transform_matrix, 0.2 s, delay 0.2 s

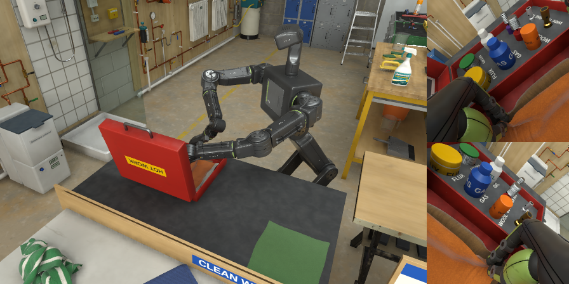R 504 -23 46, 3 4 -100, 78 -63 -1, 0, tips 13 35 125, 23 46 124, 8 50 126, -10 43 56, -22 42 51. L 638 110 49, -7 -4 -100, -61 80 1, 0, tips 13 -37 123, 23 -48 125, 6 -51 123, -10 -43 56, -22 -42 51. Base. Camera 843 1218 996, -27 -78 -56, -95 32 1
right matrix: 0.630 0.776 0.027 0.504 0.775 -0.630 0.043 -0.023 0.050 -0.006 -0.999 0.046; gripper: 0.000; thumb: 0.013 0.035 0.125; index: 0.023 0.046 0.124; middle: 0.008 0.050 0.126; ring: -0.010 0.043 0.056; little: -0.022 0.042 0.051
left matrix: -0.792 -0.606 -0.068 0.638 -0.605 0.795 -0.042 0.110 0.080 0.008 -0.997 0.049; gripper: 0.000; thumb: 0.013 -0.037 0.123; index: 0.023 -0.048 0.125; middle: 0.006 -0.051 0.123; ring: -0.010 -0.043 0.056; little: -0.022 -0.042 0.051
base: 0.000 0.000 0.000

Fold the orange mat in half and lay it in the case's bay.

right matrix: 0.630 0.776 0.029 0.505 0.775 -0.630 0.043 -0.025 0.051 -0.005 -0.999 0.044; thumb: 0.017 0.059 0.116; index: 0.021 0.039 0.121; middle: 0.005 0.040 0.120; little: -0.021 0.041 0.051
left matrix: -0.793 -0.606 -0.066 0.639 -0.605 0.795 -0.042 0.108 0.078 0.006 -0.997 0.047; thumb: 0.017 -0.052 0.118; index: 0.020 -0.038 0.121; middle: 0.006 -0.047 0.121; ring: -0.011 -0.043 0.056; little: -0.022 -0.041 0.051
